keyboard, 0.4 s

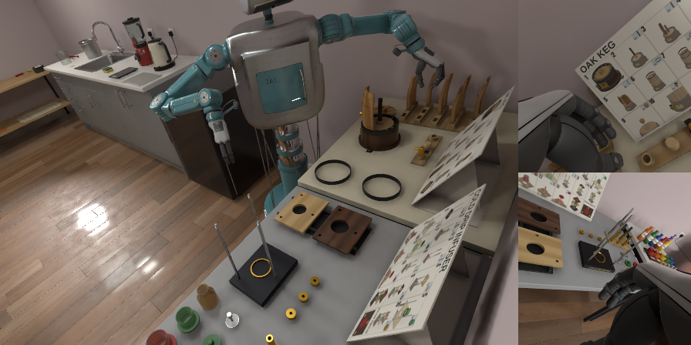R -245 613 951, 0 100 0, 12 0 -99, 59, tips 15 10 124, 24 84 125, 6 84 125. L 529 556 1105, -3 100 2, -84 -4 54, 18, tips 15 -30 124, 24 -64 126, 6 -63 125. Base. Camera 1575, -13 60 79, 98 21 0

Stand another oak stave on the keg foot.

L> d95 f19 w36 e4
